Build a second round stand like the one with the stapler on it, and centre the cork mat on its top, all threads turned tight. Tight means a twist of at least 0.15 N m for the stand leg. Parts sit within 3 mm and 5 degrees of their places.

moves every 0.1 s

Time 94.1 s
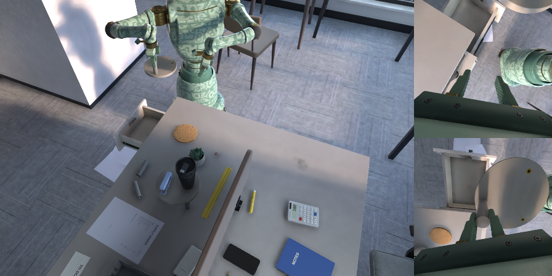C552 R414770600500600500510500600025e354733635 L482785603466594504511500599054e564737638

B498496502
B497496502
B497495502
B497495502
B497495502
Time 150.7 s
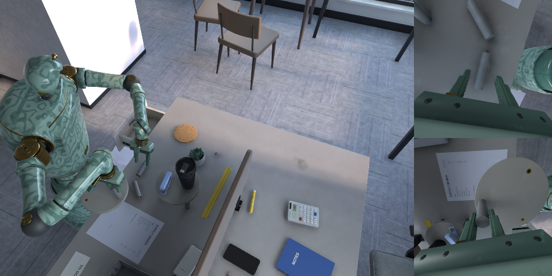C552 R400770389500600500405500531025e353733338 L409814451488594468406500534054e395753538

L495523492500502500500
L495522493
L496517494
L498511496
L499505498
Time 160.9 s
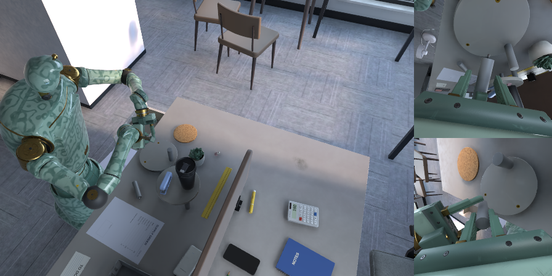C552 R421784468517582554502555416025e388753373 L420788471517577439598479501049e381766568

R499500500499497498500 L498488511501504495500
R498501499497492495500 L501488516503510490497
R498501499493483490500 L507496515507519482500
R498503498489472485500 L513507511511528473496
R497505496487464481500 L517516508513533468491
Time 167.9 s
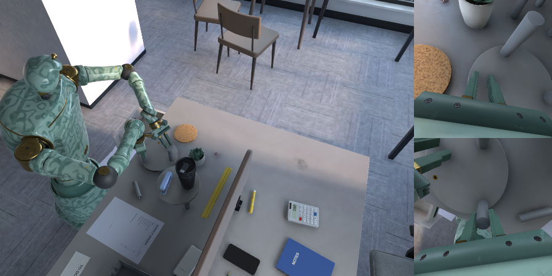C552 R413807459501600500522499403025e396745391 L442820484546576454429500429020e382759570

R500500501500551501500
R500499501501551501500
R500499501501551501500
R501499501501552501500
R501499501501552501500
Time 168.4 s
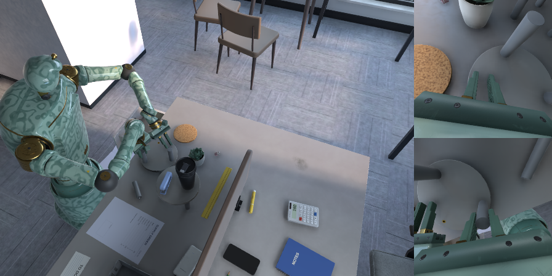C552 R413807459501600499432500427025e395753391 L442820484546576454429500429021e382759570

R501499502501551501500
R501499502501551501500
R501499502501551500500e498508500
R501499501501551500500e500502500
R501499501501548500500
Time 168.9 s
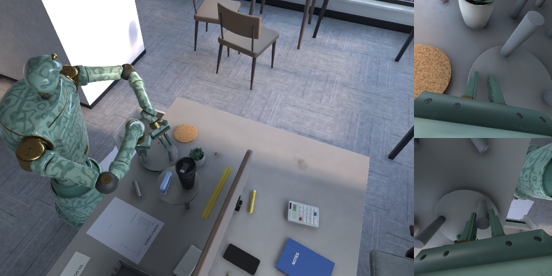C552 R413807459500600499401500514025e393758391 L442820484546576454429500429020e382759570

R501499501501529500500
R501499501501510500500
hold
hold
R501499502501499500512
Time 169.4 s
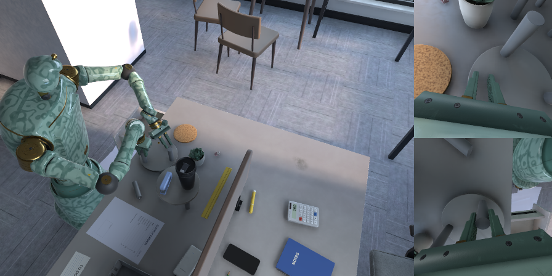C552 R413807459500600499405501532025e393759392 L442820484546576454429500429020e382759570

hold
R500499501
hold
R500500499500496500500
R500500500500477500500
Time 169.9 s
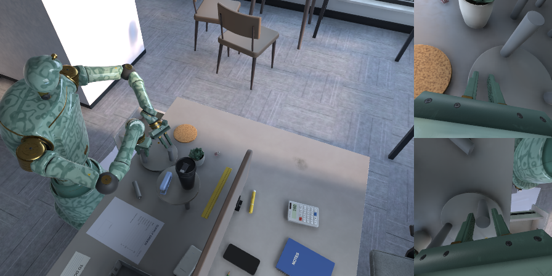C552 R414807460500600500403500525037e393759392 L442820484546576454429500429020e382759570

R500500500500456500500
R500500499500447500500
R500500499500446500500
R500500500500446500500
R500500500500446500500
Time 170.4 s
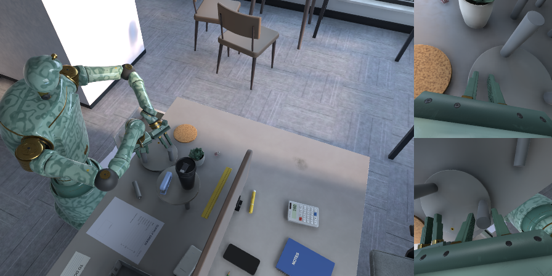C552 R414807460500600500426500432037e395751391 L442820484546576454429500429020e382759570

R500500500501446500500
R500500499501446500500
R500500499500445500500
R500500500500445500500
R500500500500445500500
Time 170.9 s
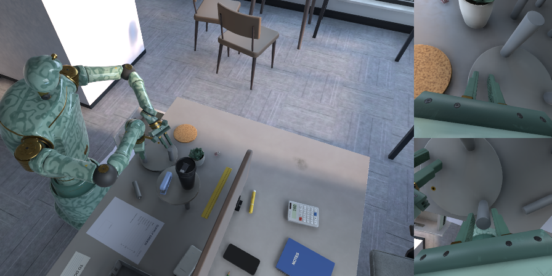C552 R414807460500600500520500402037e396743391 L442820484546576454429500429020e382759570

R500500499500446500500
R500500500500445500500
R500500500501445500500
R500500500501446500500
R500500499500445500500
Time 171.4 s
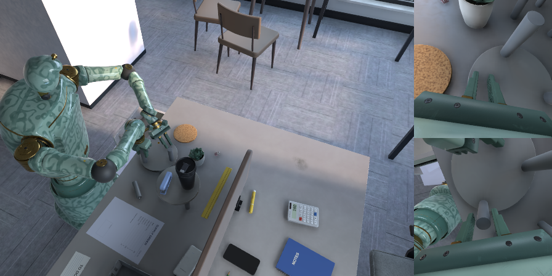C552 R413807460500600500595500468037e397736392 L442820484546576454429500429020e382759570

R500500500500445500500
R501500500500446500500
R500500500500446501500
R500500500500446501500
R500500499501446500500
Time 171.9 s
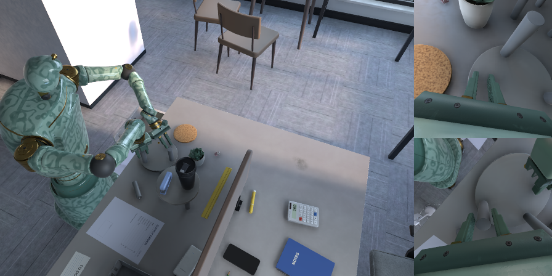C552 R414807460500600500576500565037e397730394 L442820484546576454429500429020e382759570

R500500499501446500500
R500500499500446500500
R501500500500446500500
R500500500500445501500
R500500500500445501500
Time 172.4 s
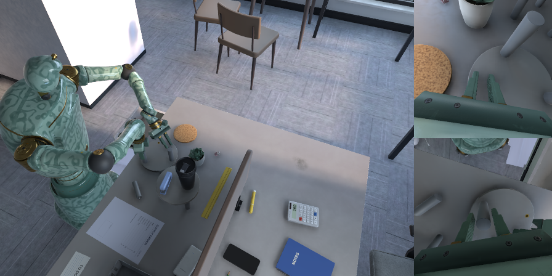C552 R414807459500600500483500599037e397725395 L442820484546576454429500429020e382759570

R500501500501446500500
R500500500501449500480
R500500500500468500500
hold
hold
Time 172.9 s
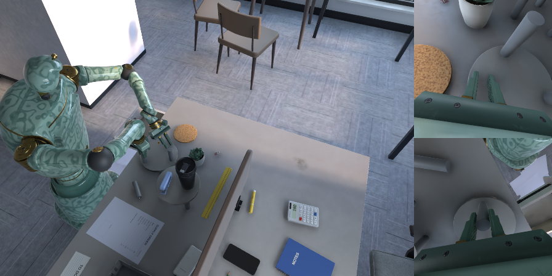C552 R414807459500600500431500572025e396723396 L442820484546576454429500429020e382759570

R500500500500504500500
R500500500500523500500
R500500500499544500500
R501499500499553500500
R501499500499555500500e501511497
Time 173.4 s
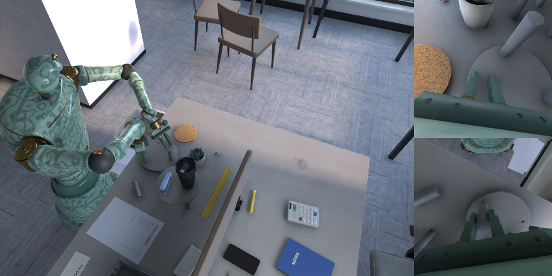C552 R414807459500600500489500599025e397725396 L442820484546576454429500429021e382759570

R501499500499555500500
R500499500499554500500
R500499500499554500500
R500499500499555500500
R500499500499555500500 L499506501
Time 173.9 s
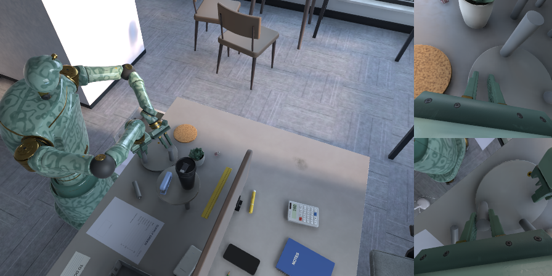C552 R414807460501600500579499561025e397730394 L442820484546576454429500429021e382759570

R500499500499555500500
R499499500499555501500
R499498499499554501500
R499498499499555501500
R499498500499555501500
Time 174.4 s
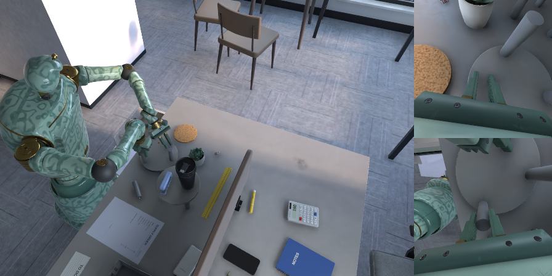C552 R414807460501600500593499463025e397735392 L442820484546576454429500429021e382759570

R498498500500555501500
R498498500500556501500
R498498500500554501500
R499498500500554501500
R499497500500554501500
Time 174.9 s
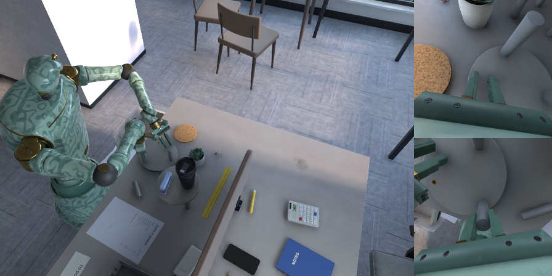C552 R414808459501600500515500401025e396742391 L442820484546576454429500429021e382759570

R499497500500554501500
R499498500501555501500
R499498501501555501500
R499497501501554501500
R500497501501555501500
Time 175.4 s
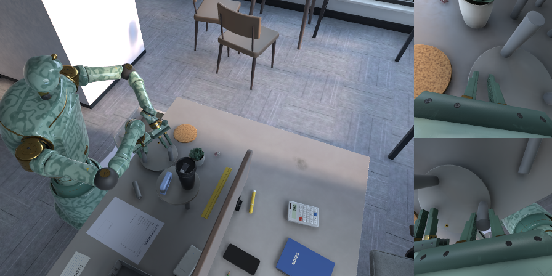C552 R414807459500600499423499436025e395749391 L442820484546576454429500429021e382759570

R500498501501555500500
R501498501501555500500
R501497501501555500500
R501498501501552500500
R501498501502531499500
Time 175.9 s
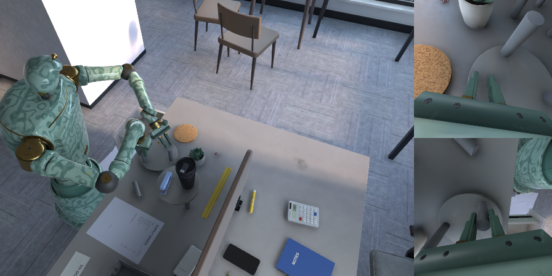C552 R413807459499600499404500528025e394757391 L442820484546576454429500429021e382759570

R502498501502511499500
hold
hold
R501498502501499499512
hold
